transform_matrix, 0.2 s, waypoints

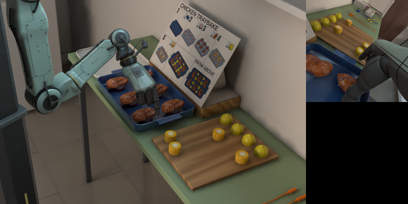R 418 -190 944, 15 -6 -99, -32 -95 1, 78, tips 19 -11 148, 19 120 150, 7 52 90, -13 49 80. Base. Camera -662 -1079 1900, 64 52 -56, 64 -77 2
matrix: 0.935 -0.322 0.151 0.418 -0.317 -0.947 -0.058 -0.190 0.161 0.006 -0.987 0.944; gripper: 0.078; thumb: 0.019 -0.011 0.148; index: 0.019 0.120 0.150; middle: 0.007 0.052 0.090; ring: -0.013 0.049 0.080
base: 0.000 0.000 0.000

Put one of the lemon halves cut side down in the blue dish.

matrix: 0.971 -0.198 0.136 0.442 -0.193 -0.980 -0.049 -0.219 0.143 0.021 -0.990 0.943; gripper: 0.064; thumb: 0.019 0.000 0.148; index: 0.019 0.110 0.150; middle: 0.007 0.052 0.091; ring: -0.013 0.049 0.079
base: 0.000 0.000 -0.001
